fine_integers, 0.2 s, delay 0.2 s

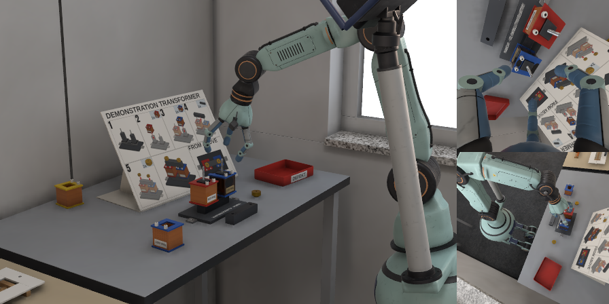R 483 43 173, 34 -3 -94, 94 -9 34, 82, tips 0 -49 146, 42 24 147, -42 24 147. Base. Camera -474 1721 717, 47 -84 -28, -87 -49 -1
48273,4292,17294,21149,19306,3441,8178,0,-4897,14648,4248,2419,14654,-4242,2415,14662,0,0,0

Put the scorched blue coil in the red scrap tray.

48617,4028,15489,20976,19166,3560,8125,0,-4879,14646,4276,2452,14629,-4275,2457,14637,-11,-4,0
